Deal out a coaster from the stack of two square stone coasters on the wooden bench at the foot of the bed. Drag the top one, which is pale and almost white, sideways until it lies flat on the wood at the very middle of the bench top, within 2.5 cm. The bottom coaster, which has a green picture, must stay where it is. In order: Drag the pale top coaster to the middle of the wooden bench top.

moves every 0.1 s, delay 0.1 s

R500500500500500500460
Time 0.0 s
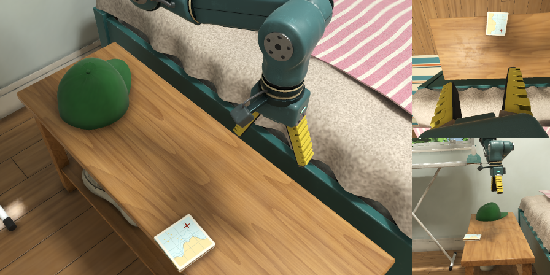C549 R531649373500600498417501556092e480602427

R495503499499498500460
R487508498496495501460
R476516496493492502460
R467522494491488502460
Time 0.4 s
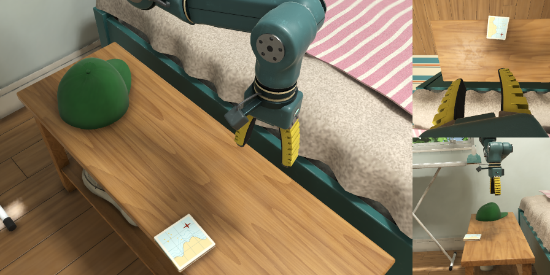C549 R527652372500600494414503551062e478602429

R463526494490486502460
R463528494489486503460
R465530493488486503500
R467532493488486502500
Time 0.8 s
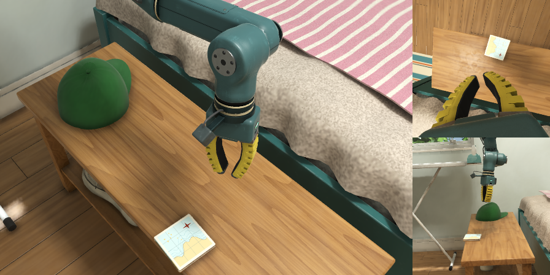C549 R512664369499598479405505532006e467603438

R468534494488486502500
R471535495488486503500
R475538495488486503500
R478540495488486502500
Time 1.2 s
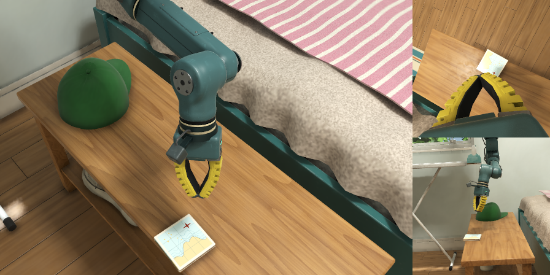C549 R498679367501593463401505510000e459606448

R482542496488486502500
R486544497488486502500
R492539498490488502500
R497530499492491502500
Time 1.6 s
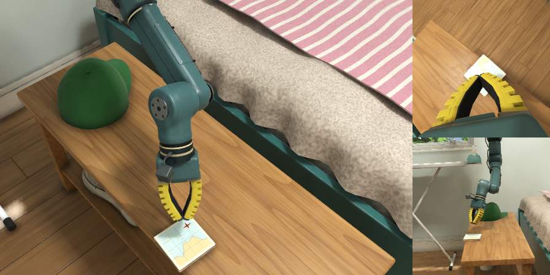C549 R491697365508586449401502489000e461610454

R499518499495494501500
hold
R500501500
hold
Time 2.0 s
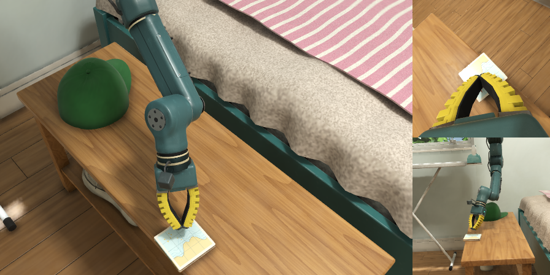C549 R490704365510583445402500481000e463613454

hold
R501504499
R503510498
R503512498
R501512499
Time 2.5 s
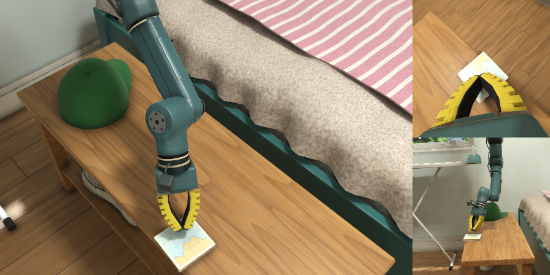C549 R491706365510583445402500481000e463614452

R500511500
R500510500
R500508500
R500506500
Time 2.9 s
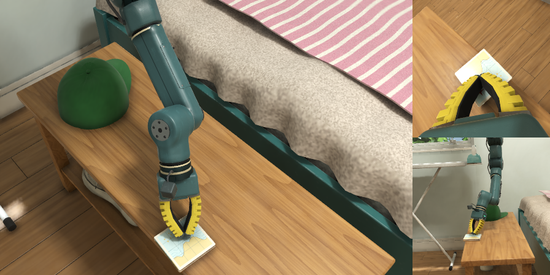C549 R491711364510583445402500481000e465617451

R500505501
hold
hold
R499504503
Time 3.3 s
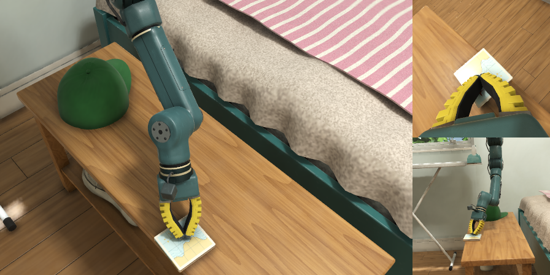C549 R491711364510583445402500481000e465617450

R499504505500499500500
R499504510
R497504516501498500500
R495504521501496501500
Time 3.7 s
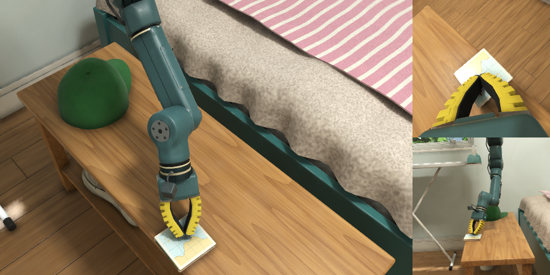C549 R491711365511582444402500480000e464617451

R495504523501496501500
R496505525501496500500
R496506526501495500500
R495507528502495501500
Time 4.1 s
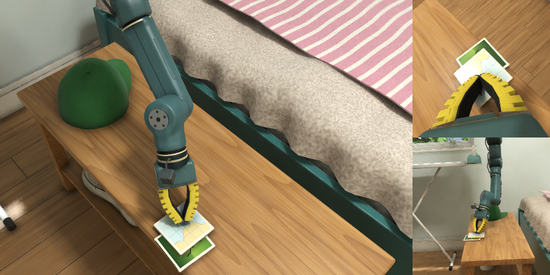C549 R490711374514582445403500475000e459614456

R495506526501496501500
R496506525501496501500
R495506528501495501500
R494506528501495501500
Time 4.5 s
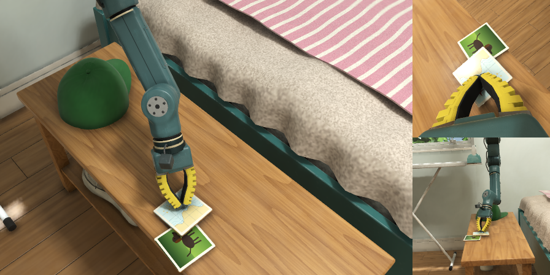C549 R489712384518583447405500469000e452611459

R495506527501495501500
R495506528501495501500
R494506531502495501500
R493506534502494501500
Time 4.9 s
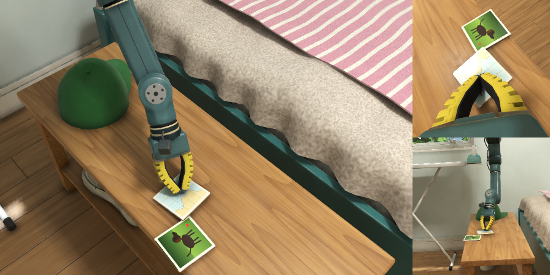C549 R488713394521583448408500462000e451609466

R494504534501494501500
R497504532501495500500
R498504528501495500500
R496504522501495501500
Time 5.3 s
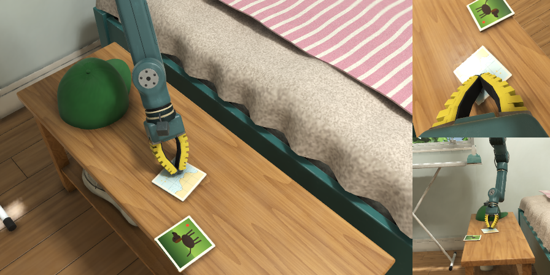C549 R485713408525584452411500455000e458606478

R497504519501496501500
R497504516
R498504513
R498504509
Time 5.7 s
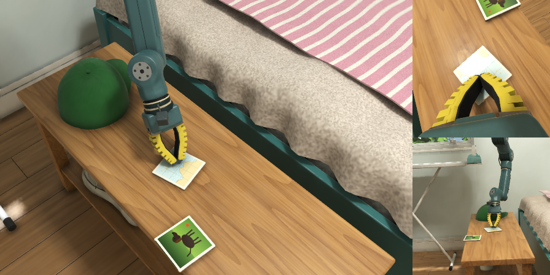C549 R485713415527584453413500450000e462604483

hold
hold
R498493506
R498484506
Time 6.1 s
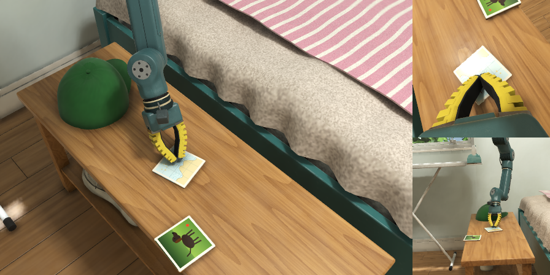C549 R485713416527584453413500450000e463603483

R499486501
hold
hold
R500493501500499500540e487496499
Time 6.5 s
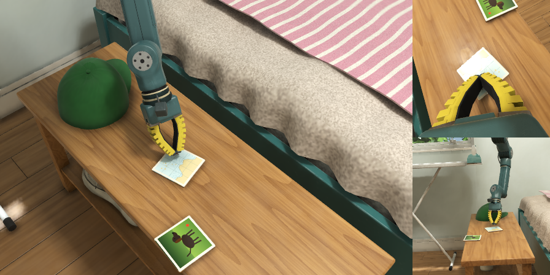C549 R484709417527585454413500450000e458600485

R499483501500499500540e472488498
R497476502500500500540e462482495
R497472505499500499540
R496468506498500499540
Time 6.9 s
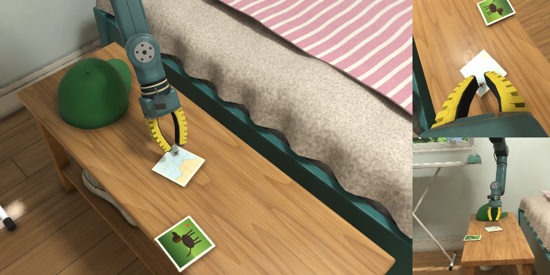C549 R483702418527585454414500449024e448595484

R497472506499500499540e486478508
R498481505500500498540e481484499
R499490501e486492497
Re494498498
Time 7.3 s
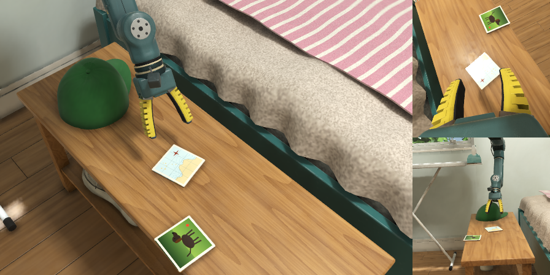C549 R482691421528584453414501449079e441585486

hold
hold
R500500500
hold
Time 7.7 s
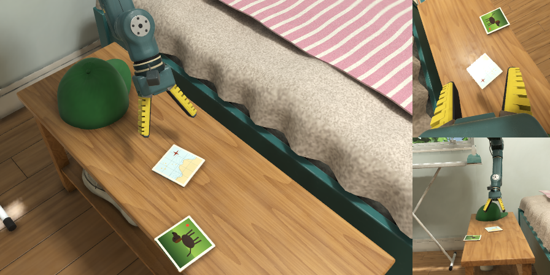C549 R482690421529584453414501449091e439584486

hold
hold
hold
hold
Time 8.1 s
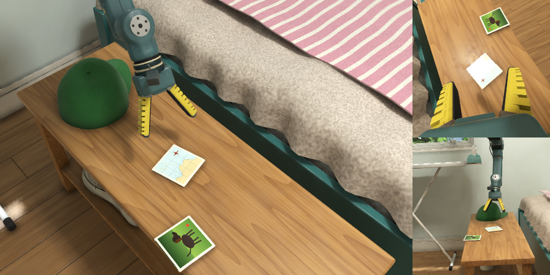C549 R482690421529584453414501449091e439584486

hold
hold
hold
hold
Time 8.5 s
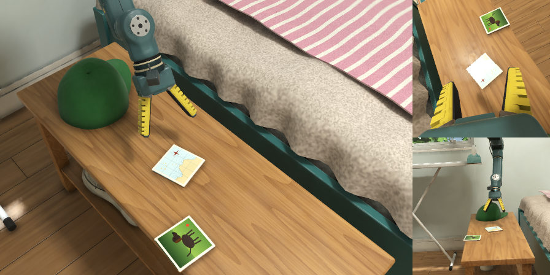C549 R482690421529584453414501449091e439584486

done
